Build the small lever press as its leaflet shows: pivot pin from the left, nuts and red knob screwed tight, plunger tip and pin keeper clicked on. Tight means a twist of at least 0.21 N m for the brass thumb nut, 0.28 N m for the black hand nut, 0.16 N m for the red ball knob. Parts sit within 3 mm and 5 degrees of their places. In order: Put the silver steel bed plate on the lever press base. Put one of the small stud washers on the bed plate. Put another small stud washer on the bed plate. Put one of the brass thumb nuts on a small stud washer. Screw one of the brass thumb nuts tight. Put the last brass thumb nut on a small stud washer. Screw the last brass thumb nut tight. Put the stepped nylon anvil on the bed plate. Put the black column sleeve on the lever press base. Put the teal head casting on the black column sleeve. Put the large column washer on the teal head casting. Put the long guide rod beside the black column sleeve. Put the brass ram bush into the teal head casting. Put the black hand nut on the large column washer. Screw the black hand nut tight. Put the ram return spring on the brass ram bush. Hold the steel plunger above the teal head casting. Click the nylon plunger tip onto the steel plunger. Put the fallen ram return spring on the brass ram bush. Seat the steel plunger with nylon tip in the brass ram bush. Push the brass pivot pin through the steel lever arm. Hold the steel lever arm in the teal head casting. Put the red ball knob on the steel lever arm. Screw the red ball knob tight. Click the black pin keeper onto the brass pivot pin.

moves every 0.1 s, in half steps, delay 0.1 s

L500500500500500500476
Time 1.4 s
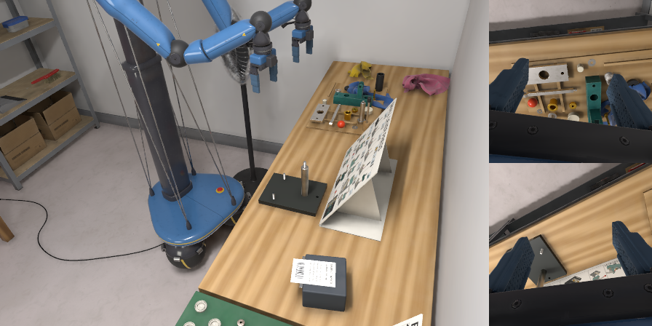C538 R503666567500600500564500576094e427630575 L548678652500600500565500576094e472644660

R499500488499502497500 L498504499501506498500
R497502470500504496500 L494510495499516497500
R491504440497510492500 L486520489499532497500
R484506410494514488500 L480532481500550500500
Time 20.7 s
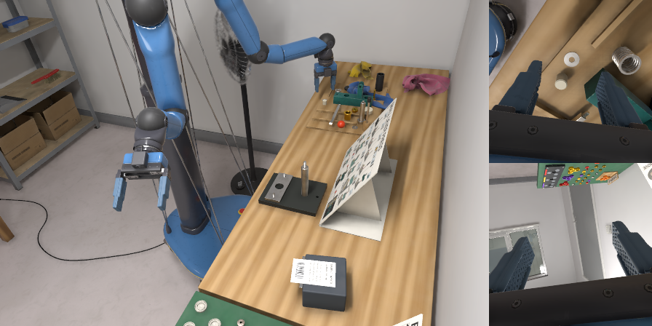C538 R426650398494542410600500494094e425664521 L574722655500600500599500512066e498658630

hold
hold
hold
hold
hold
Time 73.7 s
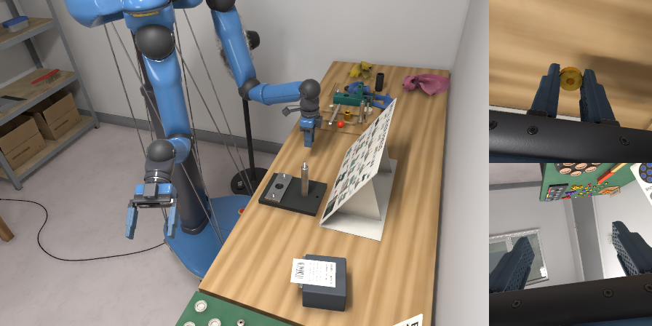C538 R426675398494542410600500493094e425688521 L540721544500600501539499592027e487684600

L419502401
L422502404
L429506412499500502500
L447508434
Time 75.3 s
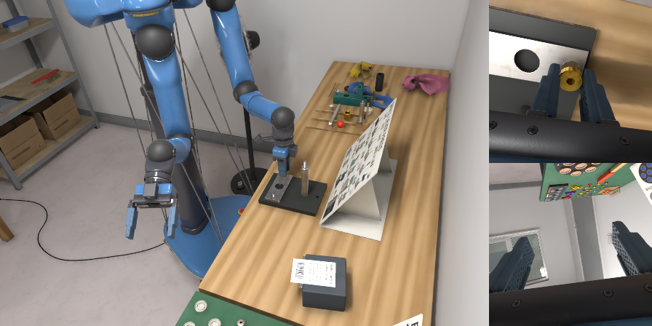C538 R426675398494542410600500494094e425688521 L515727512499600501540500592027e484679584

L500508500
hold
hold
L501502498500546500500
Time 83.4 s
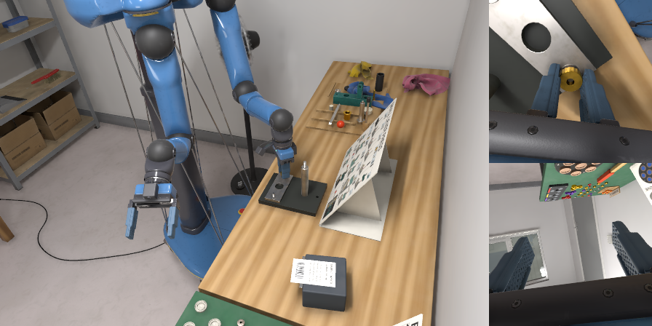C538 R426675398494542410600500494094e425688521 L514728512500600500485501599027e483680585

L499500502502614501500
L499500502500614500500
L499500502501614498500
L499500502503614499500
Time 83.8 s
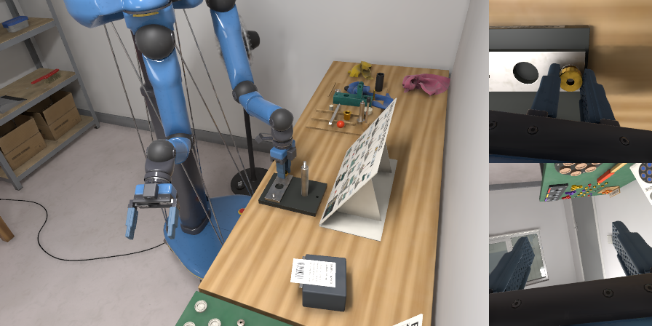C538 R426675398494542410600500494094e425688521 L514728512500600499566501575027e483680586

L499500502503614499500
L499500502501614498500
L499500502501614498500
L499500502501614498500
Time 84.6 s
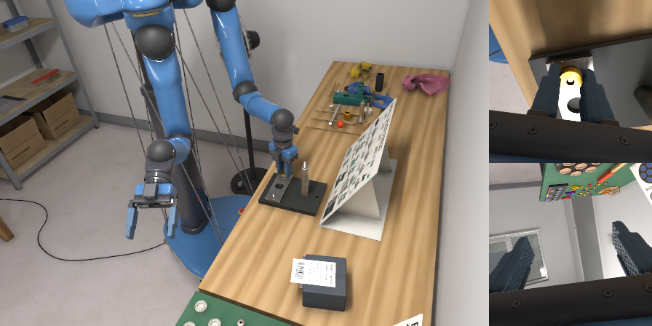C538 R426675398494542410600500494094e425688521 L515729512499600499562500422027e483680585

L499500502501614498500
L499500502501614498500
L499500502500614500500
L499500502500614500500
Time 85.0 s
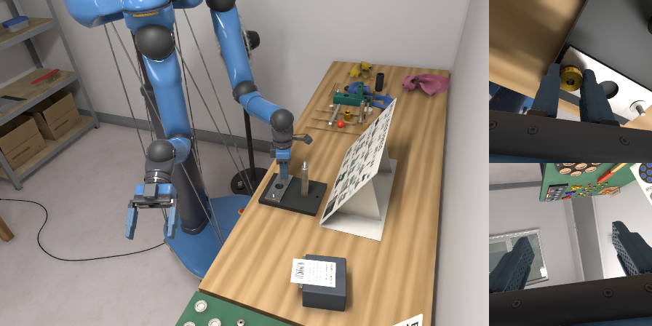C538 R426675398494542410600500494094e425688521 L515729512500600499480499402027e483680585

L499500502501610498500
L499500502502574501500
L499500502502528501500
hold
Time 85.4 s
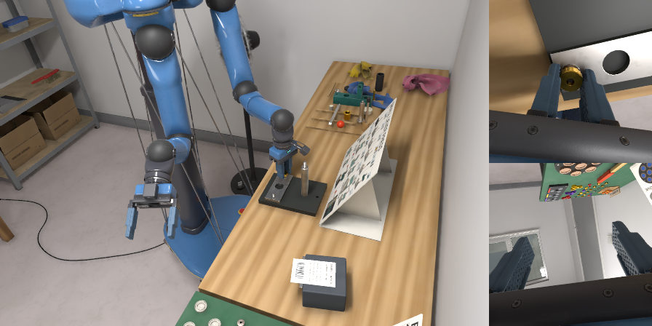C538 R426675398494542410600500494094e425688521 L515729512499600500424499435027e483680585

L501500503500500500500
hold
L500500500
hold
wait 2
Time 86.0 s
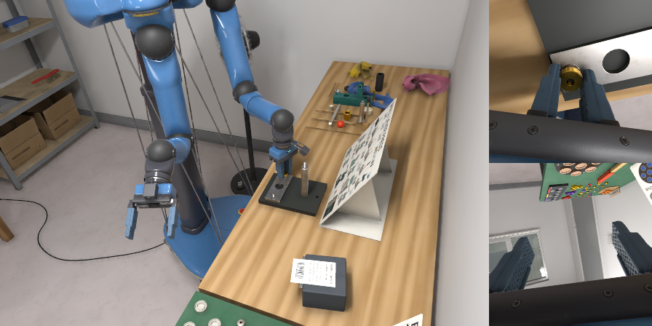C538 R426675398494542410600500494094e425688521 L515729512499600500424499435027e483680585

L500500500500500500510
L500500500500500500509
hold
hold
hold
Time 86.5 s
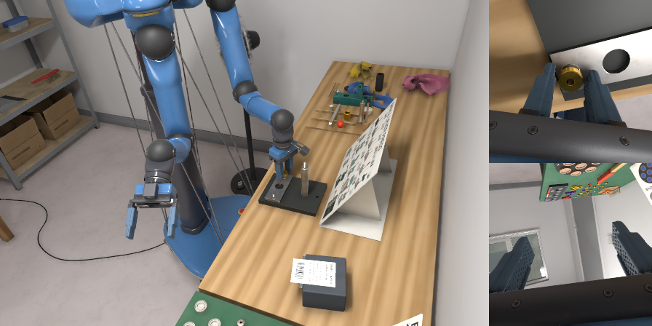C538 R426675398494542410600500494094e425688521 L515729512499600500424499435037e483680585

L499498502500470500500
L501500503501424498500
L501500503501394498500
L500500500498388499500
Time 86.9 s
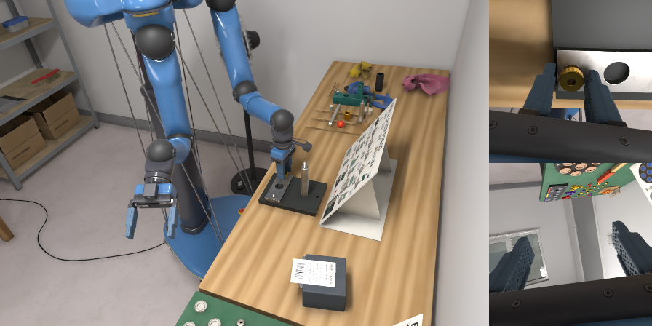C538 R426675398494542410600500494094e425688521 L515729512500600500454500411036e483680585

L500500500498386499500
L500498500498386499500
L499498502500386500500
L499500502500386500500
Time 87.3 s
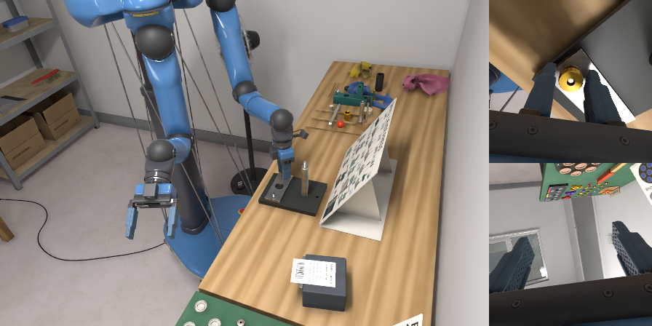C538 R426675398494542410600500494094e425688521 L515729512501600499538499408036e483680586

L500500500499386497500
L500500500499386497500
L499500502500388500500
L499498502499388502500
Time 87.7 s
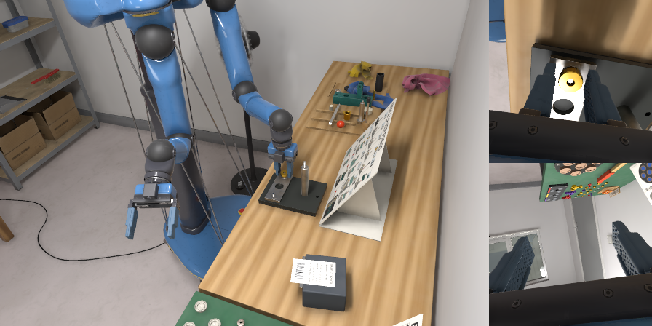C538 R426675398494542410600500494094e425688521 L515729512502600500595498470036e483680585

L500498500498386499500
L501500498498386499500
L500500500498386499500
L500500500498386499500
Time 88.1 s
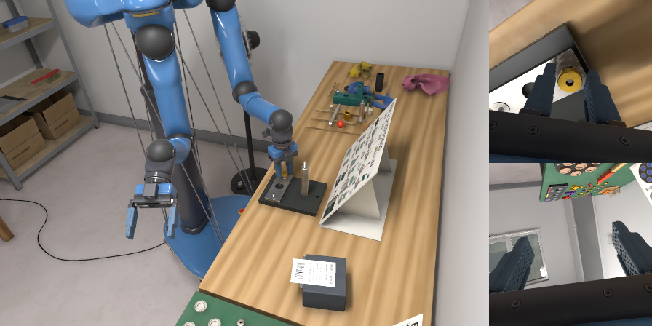C538 R426675398494542410600500494094e425688521 L515729512501600500585499553036e483680585

L498500499498386499500
L498498499500386500500
L500498500500388500500
L501500498498388499500
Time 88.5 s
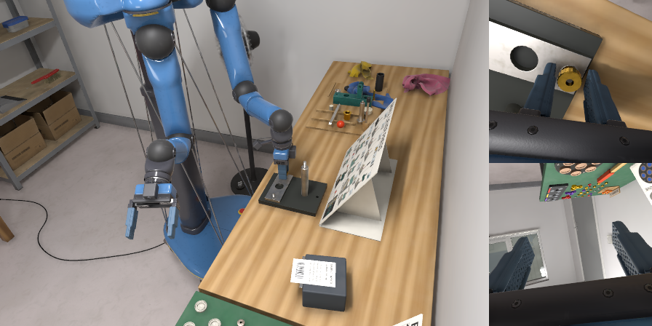C538 R426675398494542410600500494094e425688521 L514729512501600501513499599036e483680585

L500500500498386499500
L500500500498386499500
L500500500498386499500
L500500500498386499500
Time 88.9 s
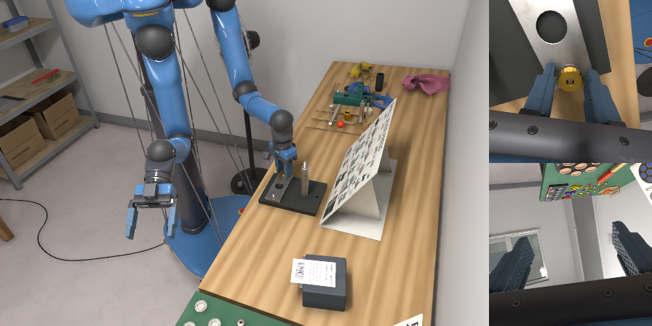C538 R426675398494542410600500494094e425688521 L514729512500600501433500574036e483680585

L502500501498386499500
L502500501498388499500
L500498500500418500500
L498498499500464500500
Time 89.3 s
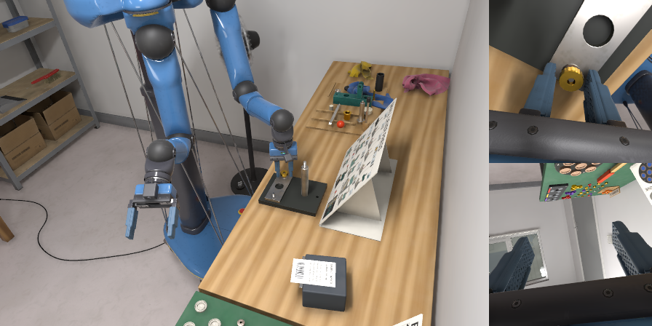C538 R426675398494542410600500494094e425688521 L515729512500600500400500500036e483680585

L500500500500492500500
L500500500
L500500500500500500465
hold
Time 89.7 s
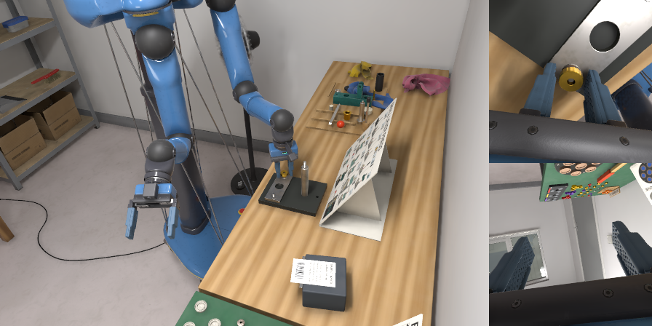C538 R426675398494542410600500494094e425688521 L515729512500600500400500491036e483680585

hold
hold
hold
L500498500500530500500
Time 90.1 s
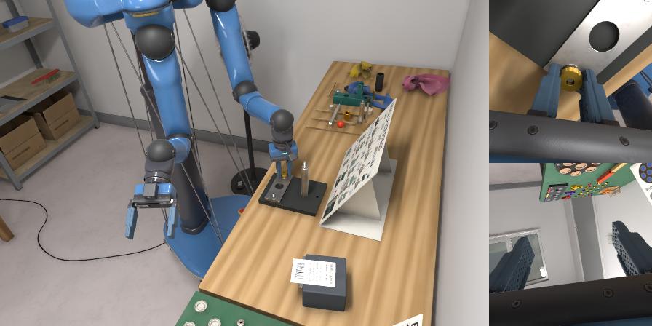C538 R426675398494542410600500494094e425688521 L515729512500600500400500491027e483680585

L500498500500578500500
L500498500500606500500
L500498500500612500500
L500500500500612500500
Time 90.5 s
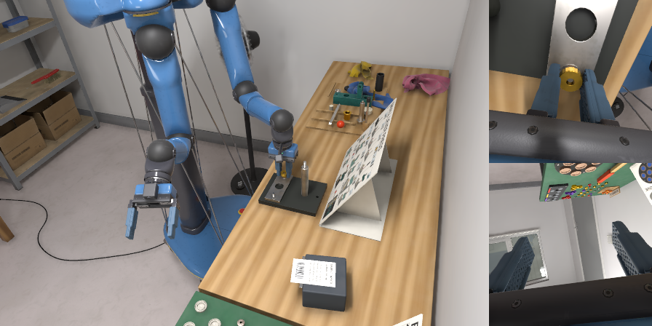C538 R426675398494542410600500494094e425688521 L515729512500600500413500549027e483680585

L500500500500614500500
L500500500500614500500
L500500500502614501500
L500500500502614501500
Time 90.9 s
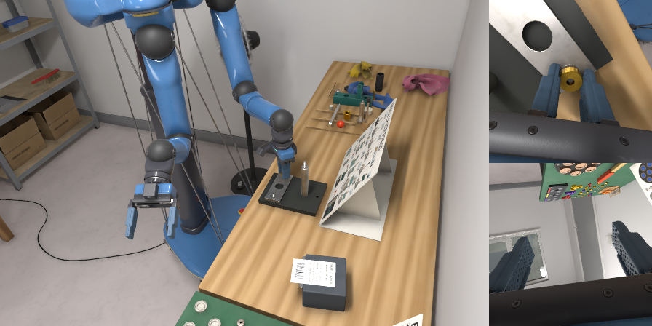C538 R426675398494542410600500494094e425688521 L515729512500600500481500598027e483680585

L500500500500612500500
L500500500500614500500
L500500500502614501500
L498500499502614501500
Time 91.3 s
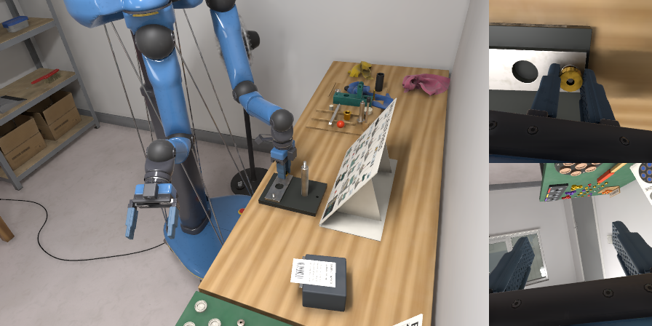C538 R426675398494542410600500494094e425688521 L515729512500600499563501577027e483680585

L498500499500612500500
L500500500500614500500
L499500502501614498500
L499500502501612498500
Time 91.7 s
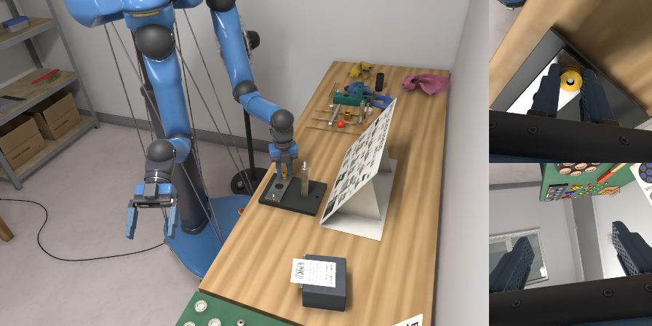C538 R426675398494542410600500494094e425688521 L515729512500600500600500502027e483680585

L499500502500614500500
L499500502500614500500
L499500502501614498500
L499500502500614500500
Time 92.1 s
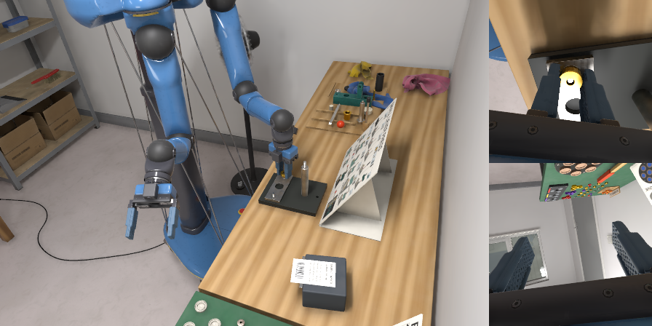C538 R426675398494542410600500494094e425688521 L515729512500600499566500425027e483680585

L499500502500614500500
L500500500500614500500
L500500500500612500500
L500500500500612500500
